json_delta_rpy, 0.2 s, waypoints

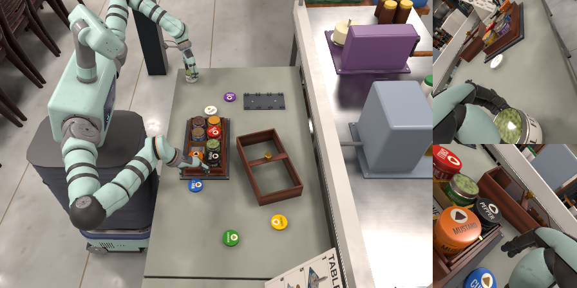R 462 -240 866, 0 0 -100, 99 13 1, 71, tips 13 -3 104, 19 80 107, 5 81 106. L 405 343 844, 0 0 -100, -57 82 0, 47, tips 13 -8 105, 20 -67 105, 6 -67 105. Base. Camera 616 -945 1873, -6 64 -77, 100 3 -5

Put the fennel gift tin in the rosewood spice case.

{"right": {"position": {"x": 0.2, "y": -11.9, "z": -20.2}, "rotation": {"roll": 0.0, "pitch": 0.0, "yaw": -2.2}, "thumb": {"thumb_x": 0.5, "thumb_y": -0.1, "thumb_z": -0.3}, "index": {"index_x": 0.5, "index_y": 3.2, "index_z": -1.7}, "middle": {"middle_x": 0.0, "middle_y": 0.2, "middle_z": 0.0}}, "left": {"position": {"x": -0.5, "y": 0.9, "z": 0.4}, "rotation": {"roll": -0.3, "pitch": 0.1, "yaw": 0.9}, "grip": 0.36, "thumb": {"thumb_x": 3.0, "thumb_y": -37.9, "thumb_z": -10.5}, "index": {"index_x": -0.9, "index_y": 17.7, "index_z": -3.0}, "middle": {"middle_x": -1.0, "middle_y": 16.0, "middle_z": -4.7}}, "base": {"forward": -0.2, "left": 0.0, "turn_left": 0.0}}
